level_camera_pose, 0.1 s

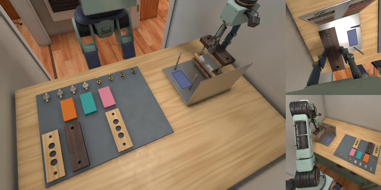R 343 433 527, -1 100 0, -92 -1 -40, 55. Base. Camera 605, 4 84 53, 100 -5 0
R586608382499600500408499460055 B500500500

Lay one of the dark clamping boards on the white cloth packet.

R587612382500600500409500459044
